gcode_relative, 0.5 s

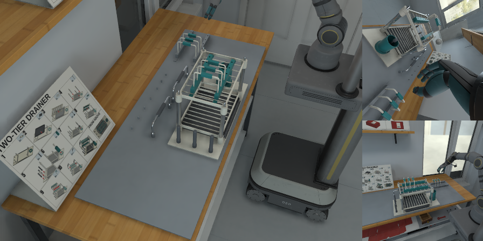R 563 77 261, 34 1 -94, -1 100 0, 21, tips 12 22 105, 20 56 105, 5 56 105. Base. Camera 159 1435 1141, 25 -63 -74, -93 -36 0

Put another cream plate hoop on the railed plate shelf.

G91 G1 X63.2 Y-36.5 Z-70.5 A-0.1 B0.0 C-0.2 S21.3
